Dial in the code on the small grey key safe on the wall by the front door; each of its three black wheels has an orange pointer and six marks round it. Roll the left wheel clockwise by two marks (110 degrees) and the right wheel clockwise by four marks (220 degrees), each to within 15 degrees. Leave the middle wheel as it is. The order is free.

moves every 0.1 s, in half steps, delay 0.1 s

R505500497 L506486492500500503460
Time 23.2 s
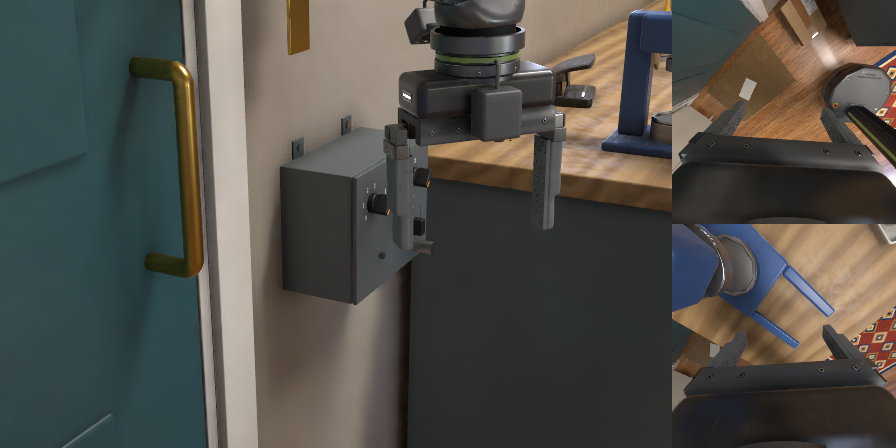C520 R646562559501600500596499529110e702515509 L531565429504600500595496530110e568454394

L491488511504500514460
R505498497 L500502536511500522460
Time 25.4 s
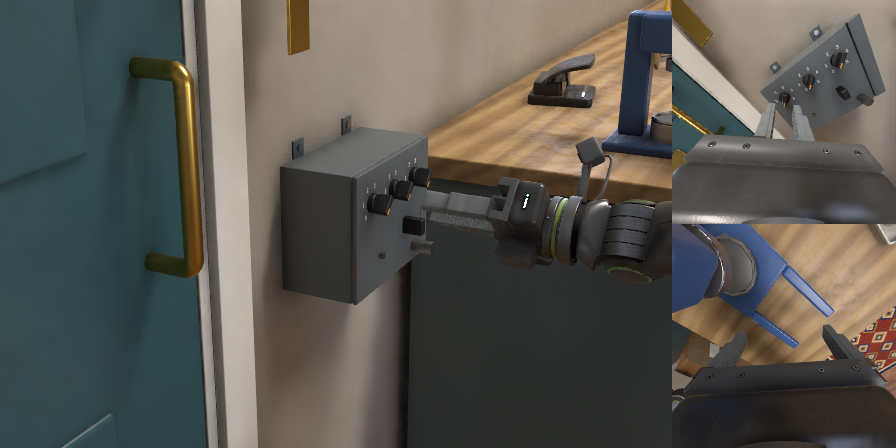C520 R646562559501600500596499529110e702515509 L526581495411499546534567566024e612547413

hold
R505500497
L506496499
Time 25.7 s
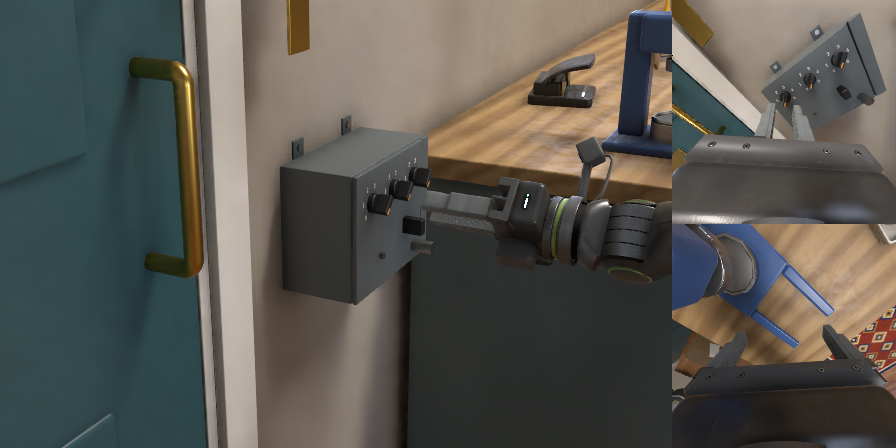C520 R646562559501600500596499529110e702515509 L526581494411499546534567566024e612547413

L507496498
hold
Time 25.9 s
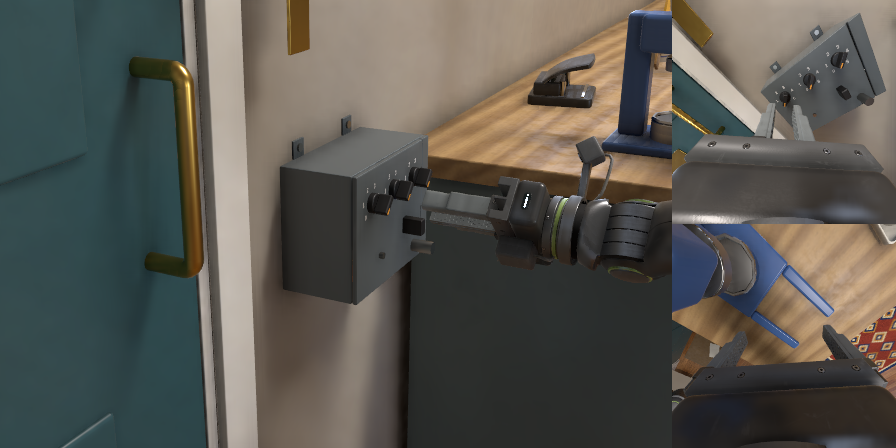C520 R646562559501600500596499529110e702515509 L526580494411499546534568566024e612547413

hold
hold
L488500508
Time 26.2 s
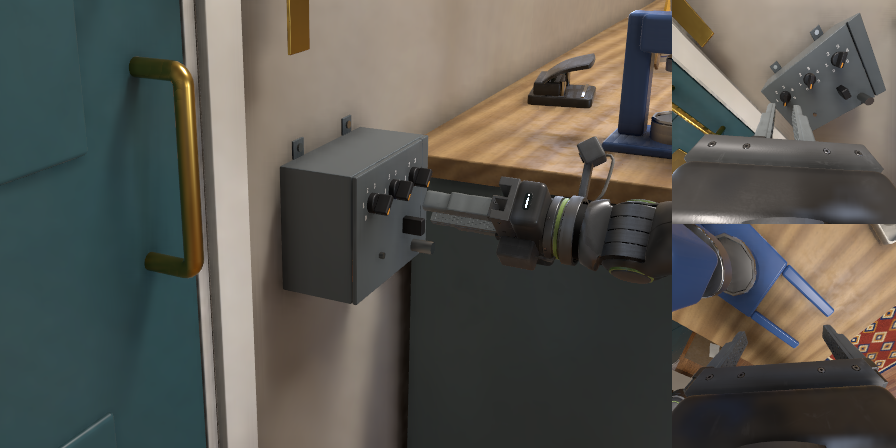C520 R646562559501600500596499529110e702515509 L526580494411499546534568566024e612547413

L469504516502502501500
L460502521
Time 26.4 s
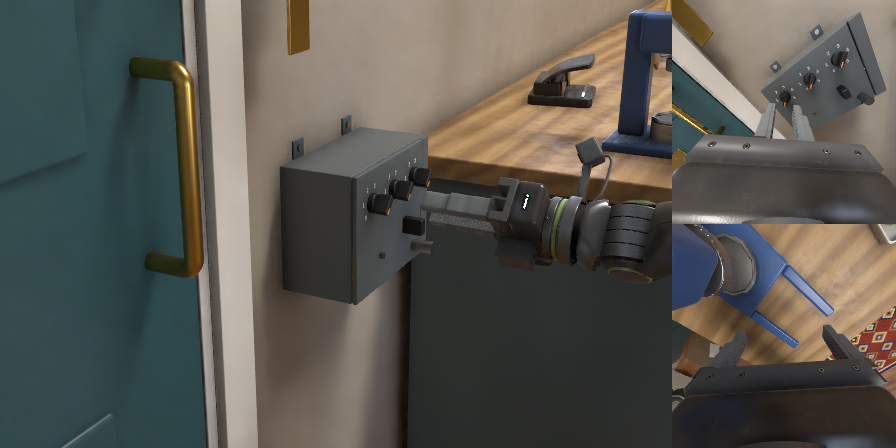C520 R646562559501600500596499529110e702515509 L525581495411499546534568566024e611547414

L458498523
L468494518
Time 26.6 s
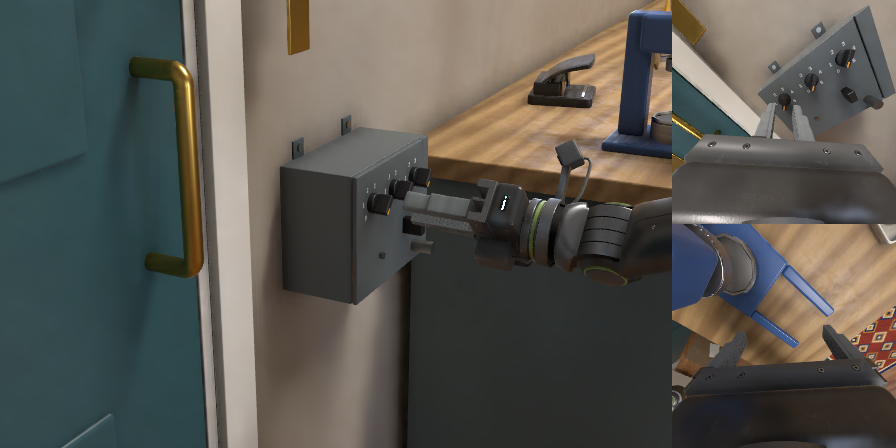C520 R646562559501600500596499529110e702515509 L520582497412498547534567566024e608546419

L481494511500500500476
L493494505
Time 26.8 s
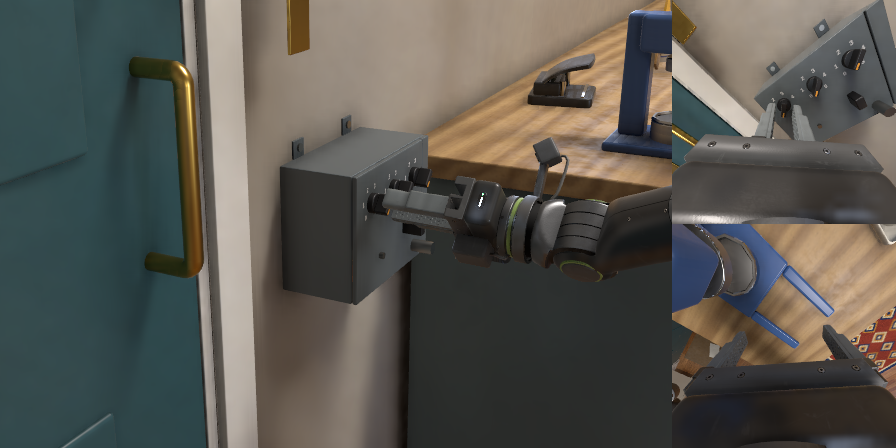C520 R646562559501600500596499529110e702515509 L515582500412499547534567566024e605544423

hold
L506494499
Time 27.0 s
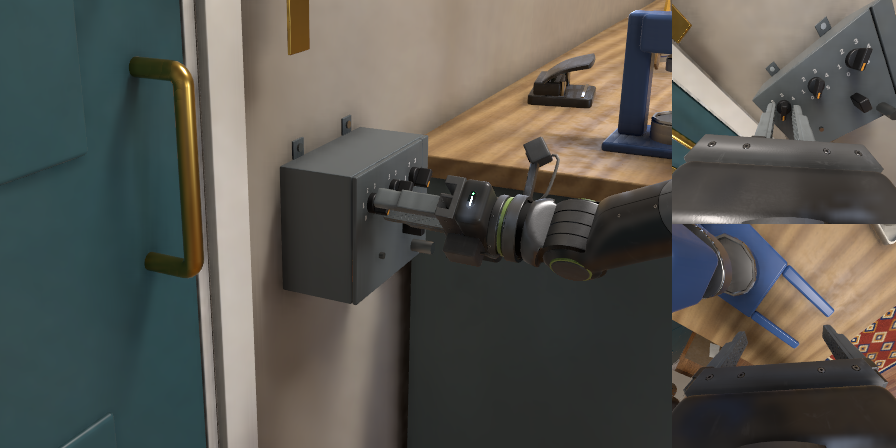C520 R646562559501600500596499529110e702515509 L513582501412499547534567566024e604544425

hold
hold
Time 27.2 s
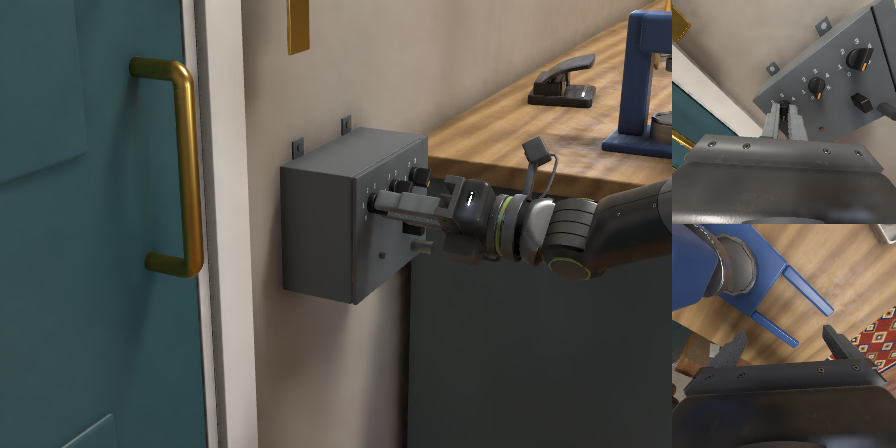C520 R646562559501600500596499529110e702515509 L513582501412499547534567566008e604544425

hold
hold
L506492499477500512500
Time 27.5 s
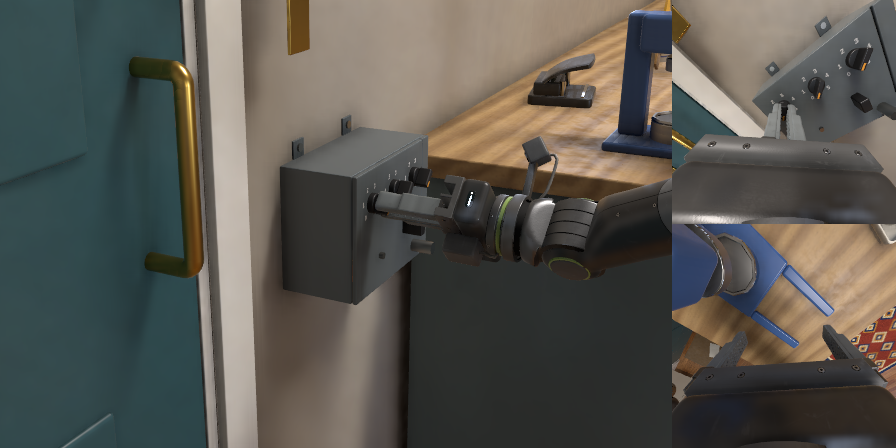C520 R646562559501600500596499529110e702515509 L513582501412499547534567566008e604544425

L506492499453498526500
L506492499434498537500
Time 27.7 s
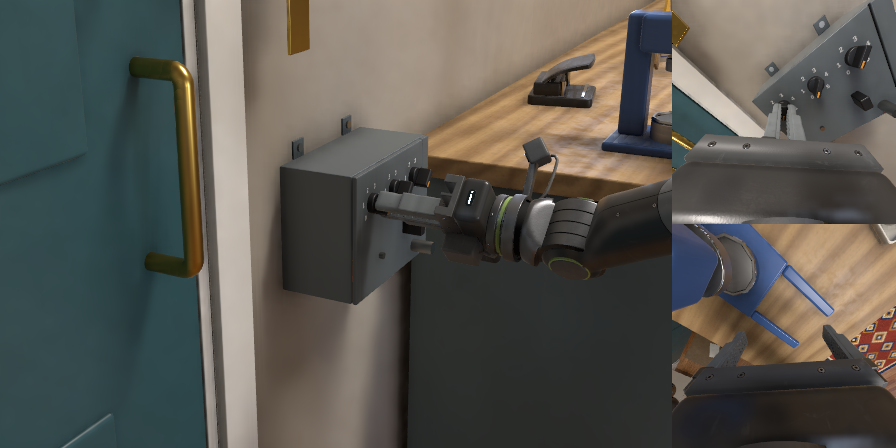C520 R646562559501600500596499529110e702515509 L513582501412499547532573561008e604544425

L506492499421498544500
L506492499417498546500
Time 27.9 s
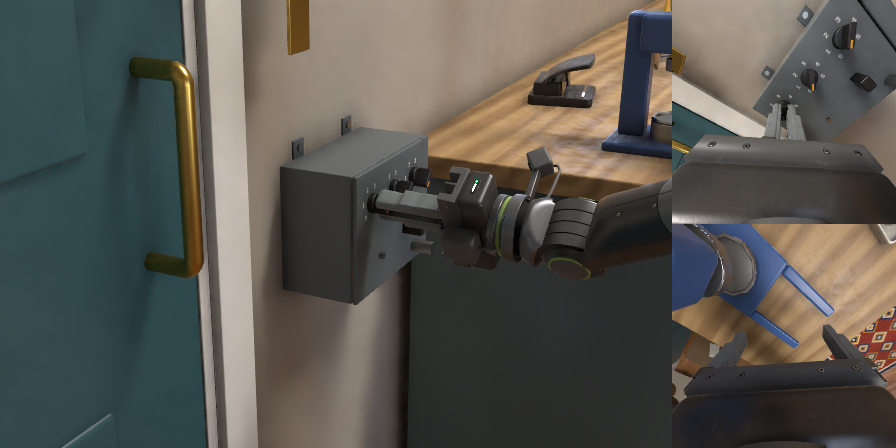C520 R646562559501600500596499529110e702515509 L513582501412499547521589541008e604544425

L504492498417498546500
L504492498415498547500
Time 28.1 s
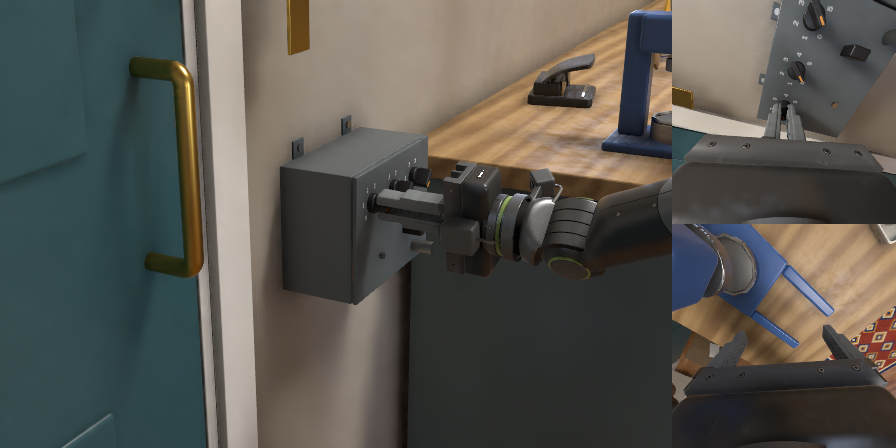C520 R646562559501600500596499529110e702515509 L513582501412499548505599510008e604544425

L506492499415498547500
L506492499417498549500
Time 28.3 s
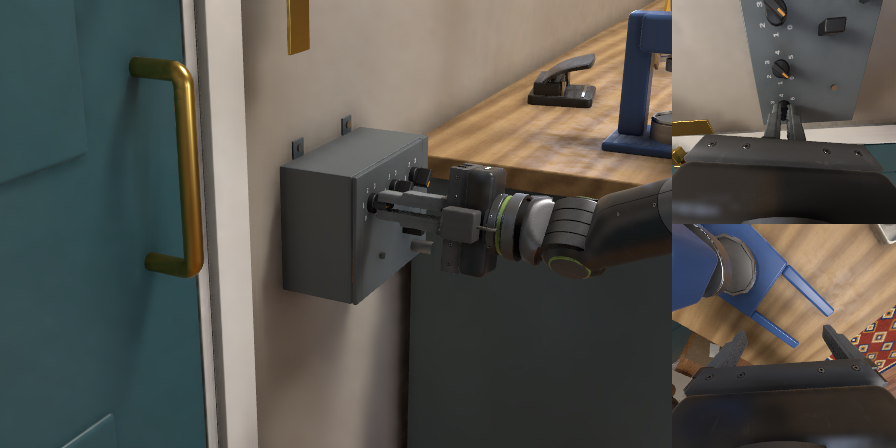C520 R646562559501600500596499529110e702515509 L513582501412500548488597478008e604544425

L506492499419498546500
L506492499432498540500
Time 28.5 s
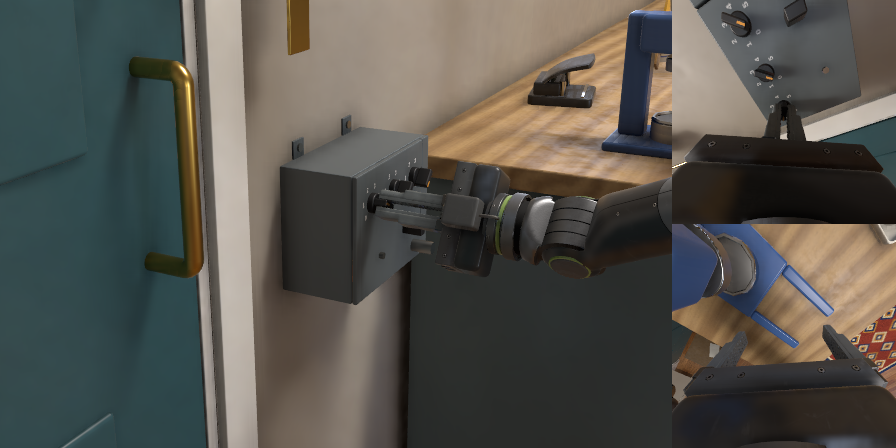C520 R646562559501600500596499529110e702515509 L513582501412500547472581449008e604544425

L506492499446500531516
L506492499469500519500
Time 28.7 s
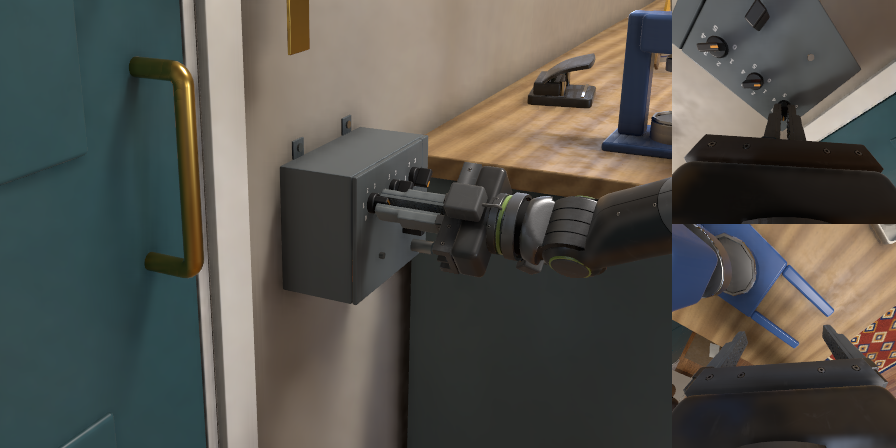C520 R646562559501600500596499529110e702515509 L513582501412500547462560429008e604544425

L506492499490500510500
hold
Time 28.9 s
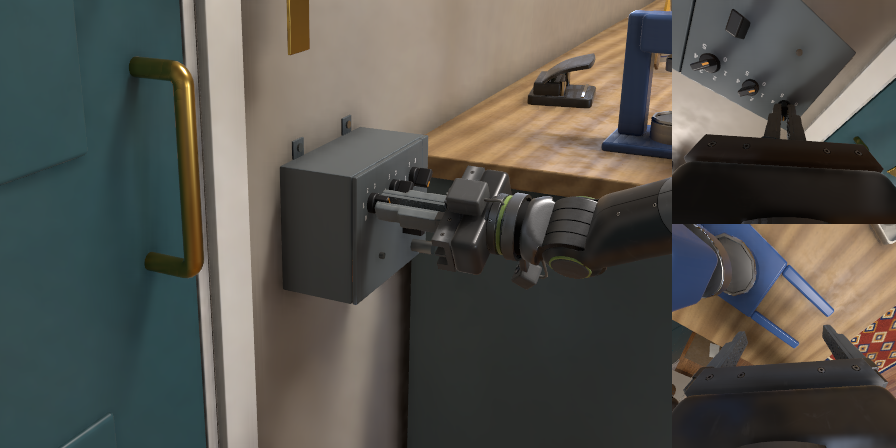C520 R646562559501600500596499529110e702515509 L513582501412500547458547422008e604544425

hold
hold
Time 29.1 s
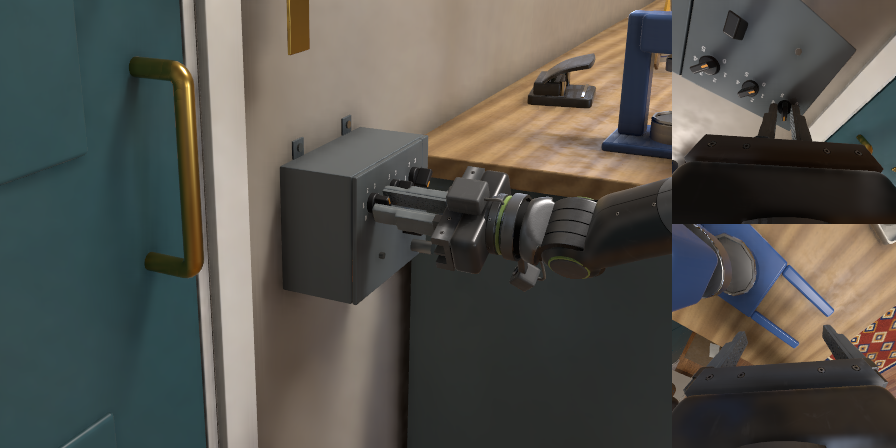C520 R646562559501600500596499529110e702515509 L513582501412499547458545422024e604544426

L507494498500500500500
hold
hold
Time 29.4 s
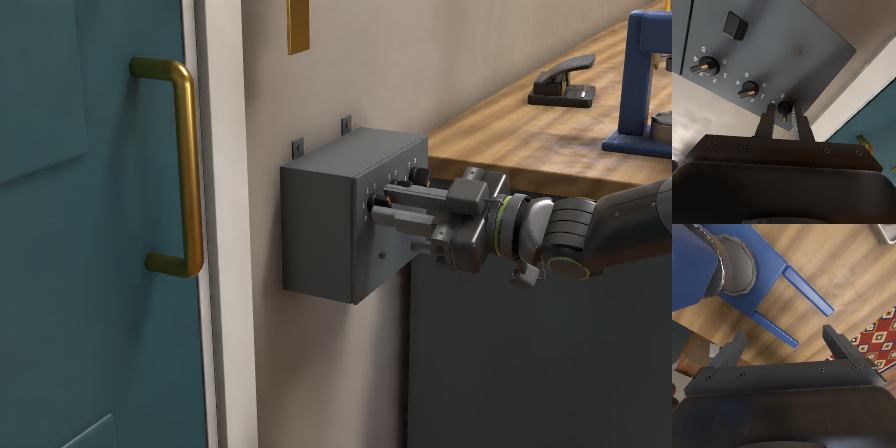C520 R646562559501600500596499529110e702515509 L513582501412499547458546422024e604544426

L519494492512500494500
L533494488526500487500
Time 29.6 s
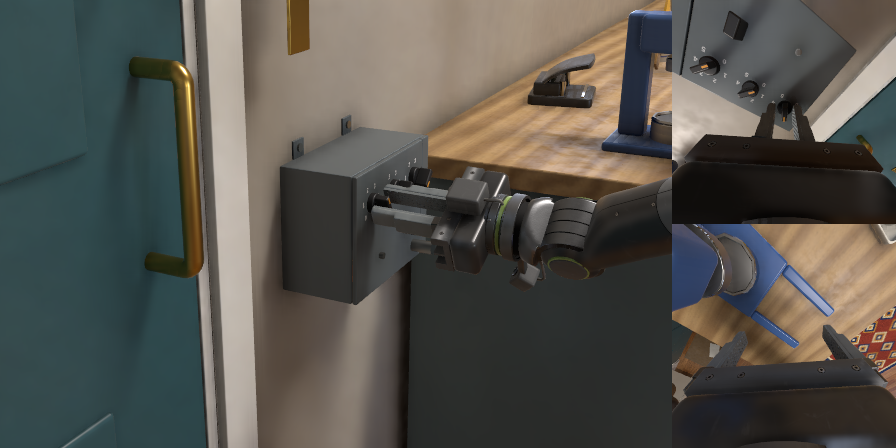C520 R646562559501600500596499529110e702515509 L513582501412499547458547422024e604544426

L542494496544500477500
L545494508563502466500
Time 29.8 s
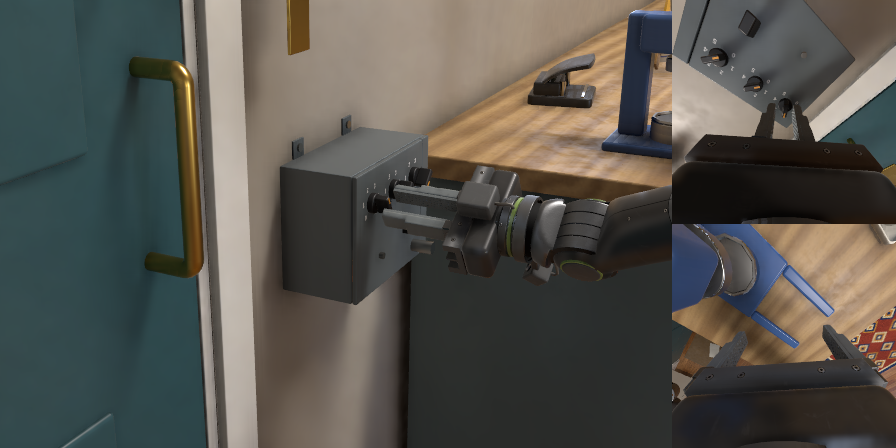C520 R646562559501600500596499529110e702515509 L517582500412499547462559429024e606545423

L545496526578502460500
L546498542585500455500
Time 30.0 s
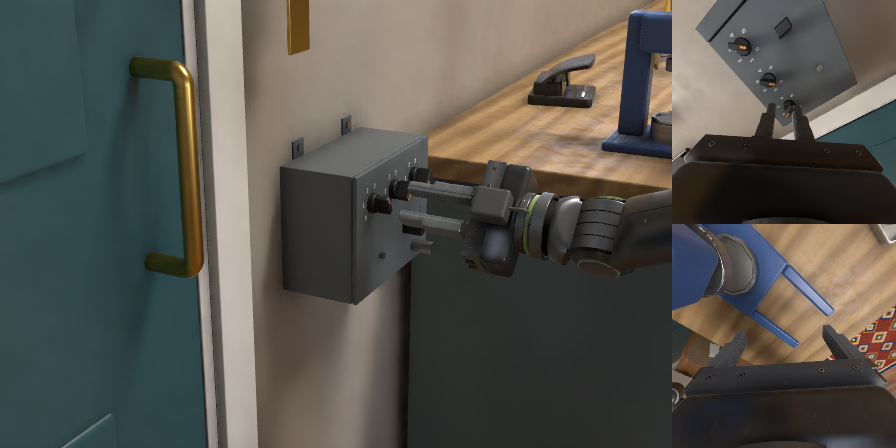C520 R646562559501600500596499529110e702515509 L522582501412499547471580448024e608546422

L542496557587502452500
L538496561589502454500
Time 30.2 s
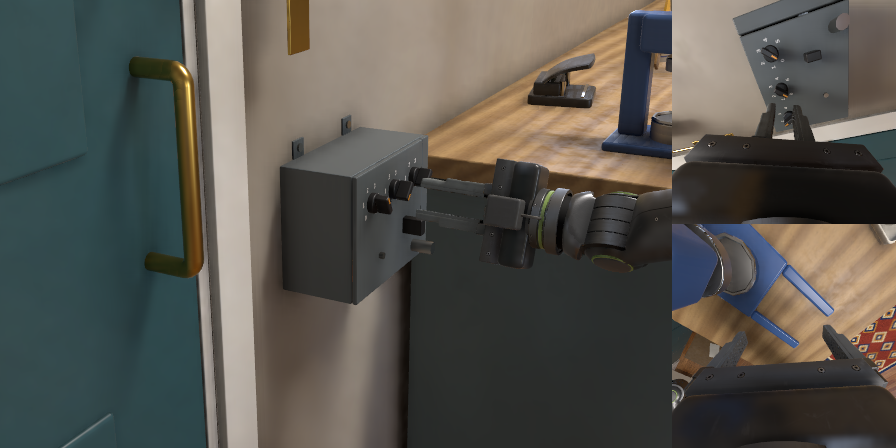C520 R646562559501600500596499529110e702515509 L526582507412499547487597478024e611547425

L532498556586500454500
L524496553582502456500
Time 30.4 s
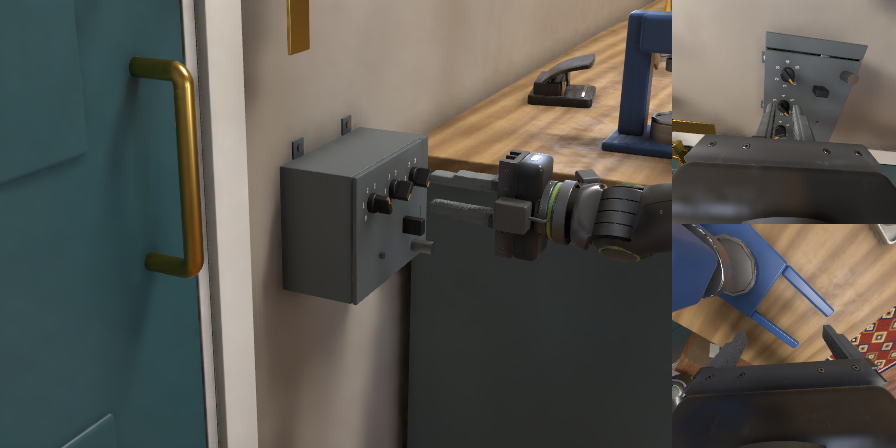C520 R646562559501600500596499529110e702515509 L529582514412499547504599511024e613548430

L512494543574502462500
L502496532563502466500
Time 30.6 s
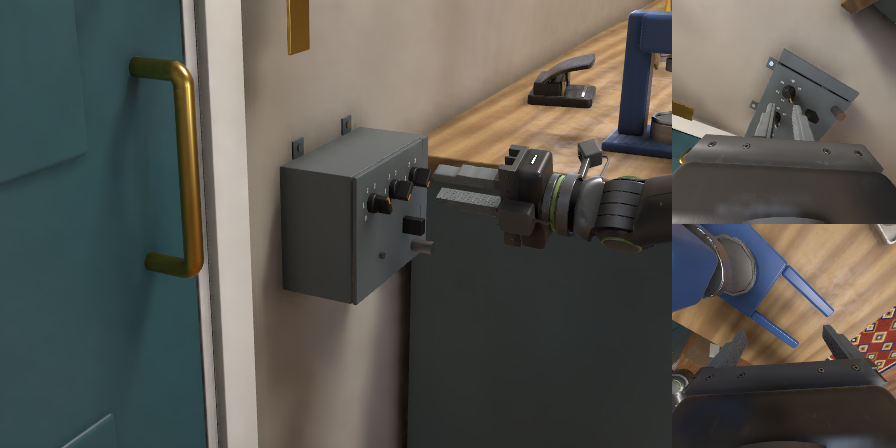C520 R646562559501600500596499529110e702515509 L531582520412499547520589540024e614548435

L492496522547502474500
L487494513531500484500
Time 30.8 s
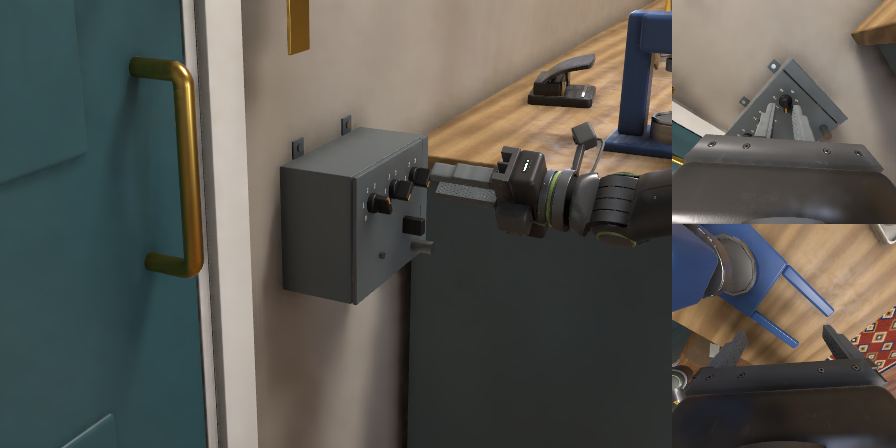C520 R646562559501600500596499529110e702515509 L530582523412499547530575558024e614548440

L488494508516500493500
L492494507504500498476
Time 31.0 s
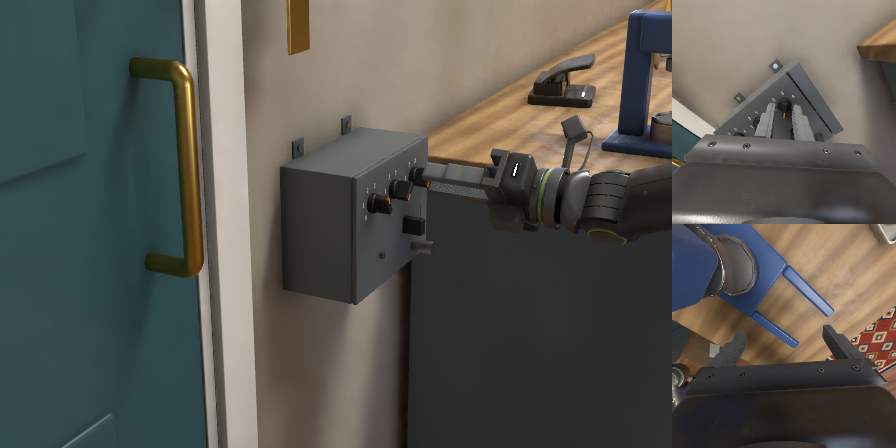C520 R646562559501600500596499529110e702515509 L528582524412499547533568565024e613547443

L496494502
hold
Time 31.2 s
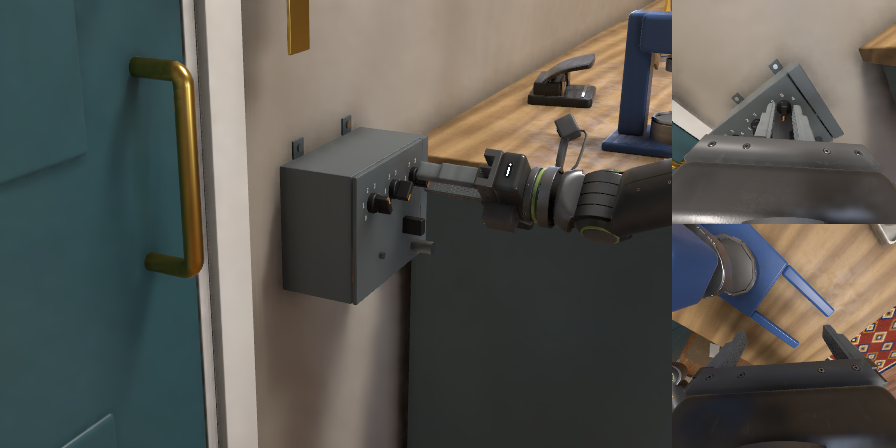C520 R646562559501600500596499529110e702515509 L527582525412499547534567566024e612546445

hold
hold
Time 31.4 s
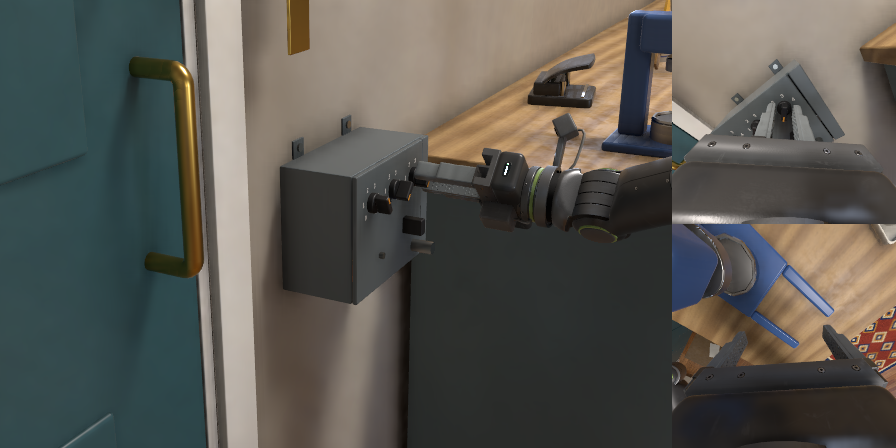C520 R646562559501600500596499529110e702515509 L526582526412499547534567566024e611545445

hold
L505494497
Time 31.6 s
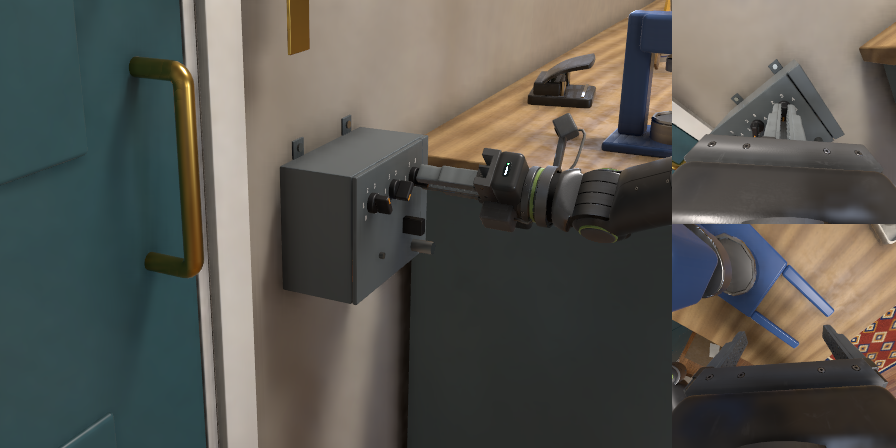C520 R646562559501600500596499529110e702515509 L527582526412499547534567566008e611545445

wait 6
L504494495475500515500
L504494495445500530500
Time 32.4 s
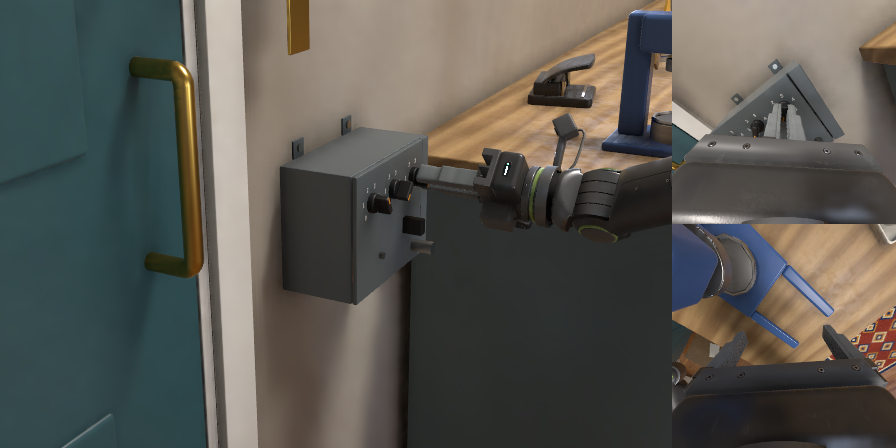C520 R646562559501600500596499529110e702515509 L527582526412499547534568566008e611545445

L504494495423498541500
L504494495411498549500
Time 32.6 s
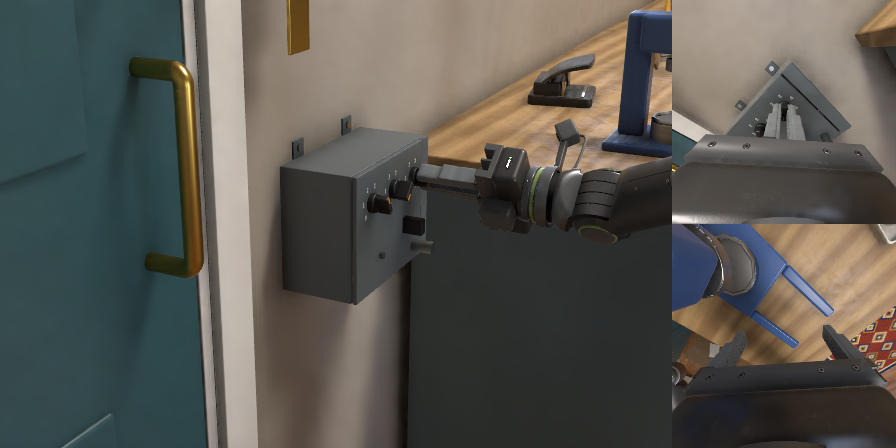C520 R646562559501600500596499529110e702515509 L527582526412499547526582550008e611545445

L504494495406498553500
L504494495404498551500
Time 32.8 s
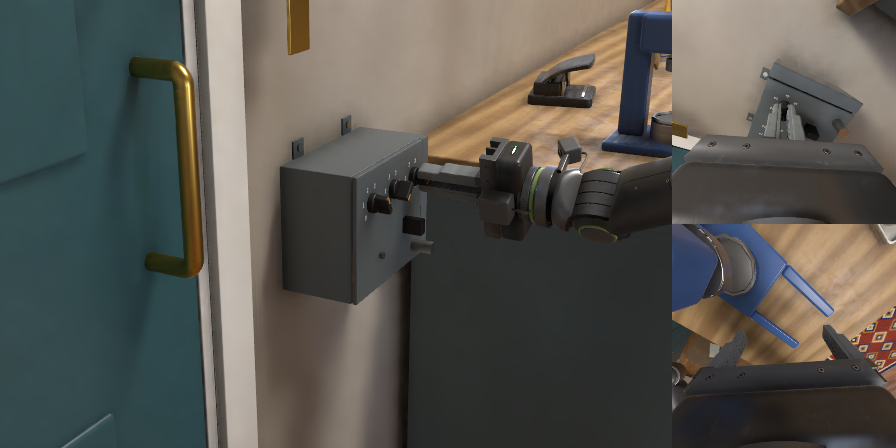C520 R646562559501600500596499529110e702515509 L527582526412499547510598520008e611545445

L504492495404498551500
L504492495405498554500
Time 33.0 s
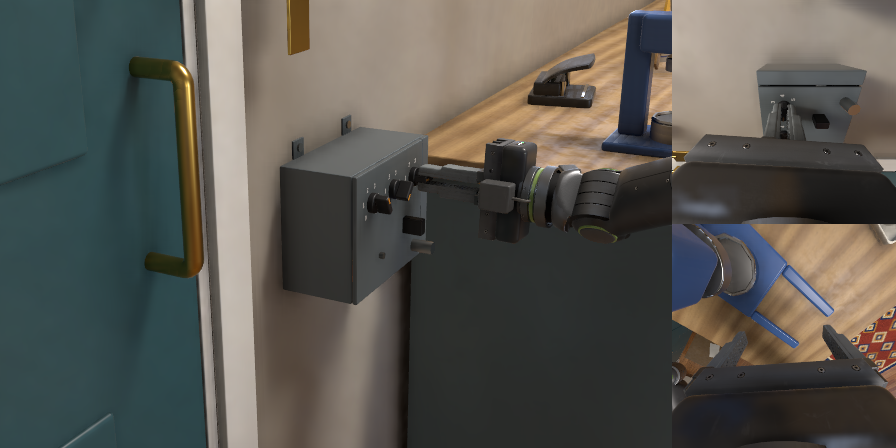C520 R646562559501600500596499529110e702515509 L527582526412500548491598483008e611545445

L504492495405498554500
L504492495405498554500
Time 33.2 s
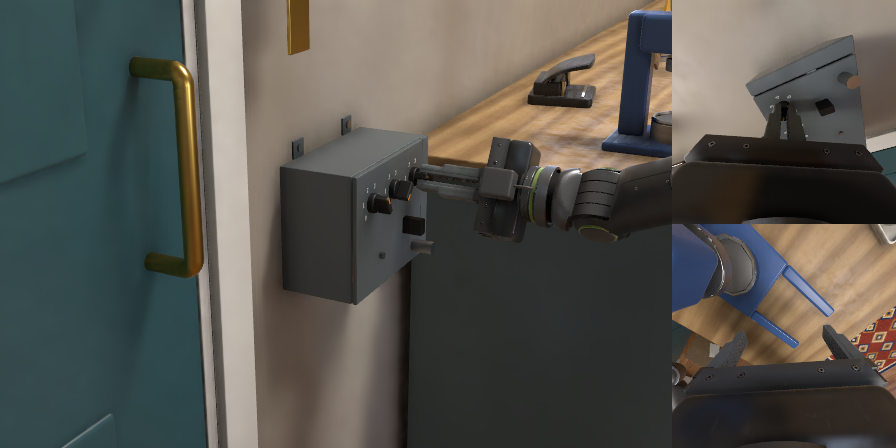C520 R646562559501600500596499529110e702515509 L527582526412500548473582450008e611545445

L504492495405498554500
L504492495405498554500
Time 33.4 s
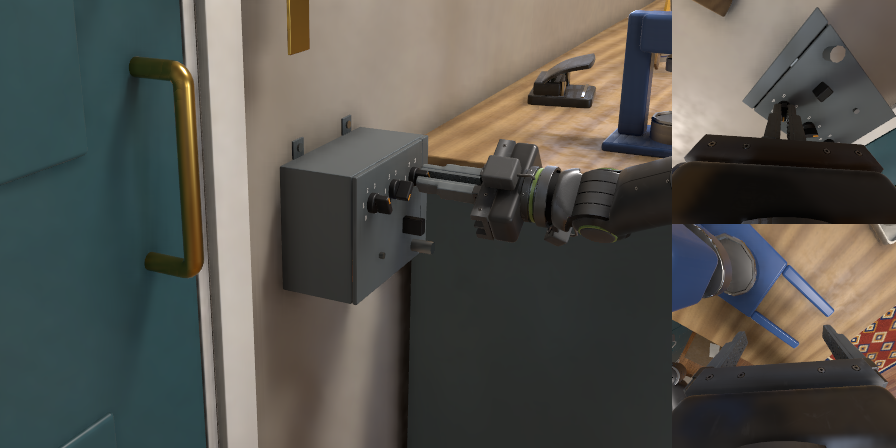C520 R646562559501600500596499529110e702515509 L527582526412500548459552425008e611545445

L504490495405498554500
L505490497405498554500
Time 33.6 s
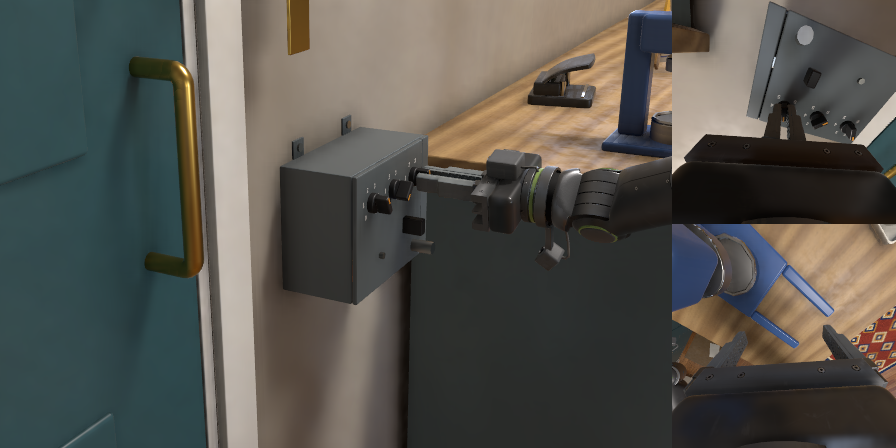C520 R646562559501600500596499529110e702515509 L526582525412500547453513413008e611545445

L505490497405498554500
L505490497406500553500
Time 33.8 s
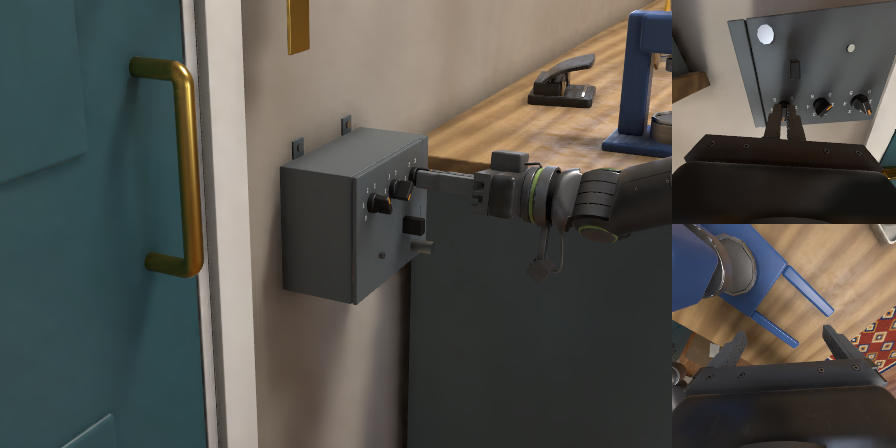C520 R646562559501600500596499529110e702515509 L526582525412500547455472415008e611545445

L505492497406500553500
L505492497407500551500
